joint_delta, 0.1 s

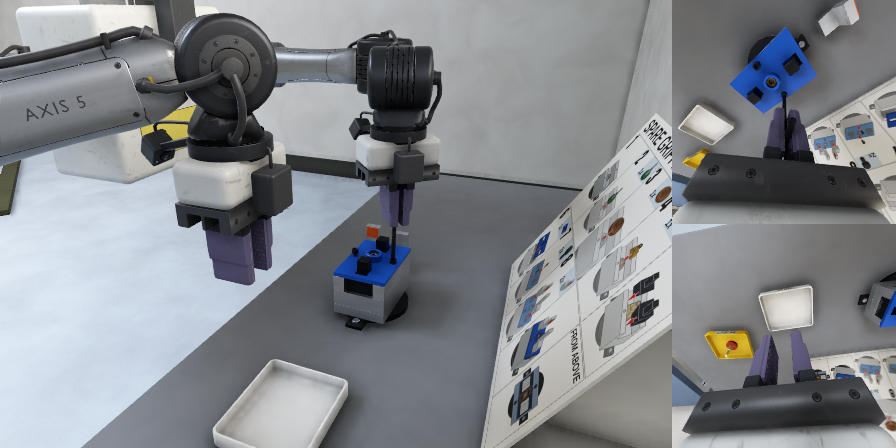R joints 89 67 -78 111 94 -100 44, 464 -367 185, 0 0 -100, -1 100 0, 19. L joints 91 -3 -87 71 90 -93 22, 533 -119 149, 0 0 -100, 78 62 0, 5. Torso joints 288. Base. Camera 701 -684 390, -38 83 -40, 91 41 -2

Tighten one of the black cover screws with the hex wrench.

R505499503498505493500500 L514501488498518507787495 T494
